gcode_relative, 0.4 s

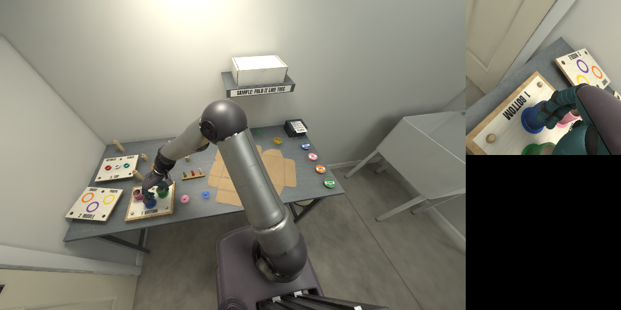R 390 421 118, -2 -2 -100, -21 98 -1, 47, tips 15 16 124, 24 78 125, 6 78 125, -10 41 65, -21 39 59. Base. Camera 17 142 785, 62 -11 -78, -17 -98 0

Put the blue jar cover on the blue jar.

G91 G1 X2.1 Y-89.5 Z-12.9 A0.7 B-0.4 C8.8 S47.4
M100 (ring) 0.0 -1.1 1.1
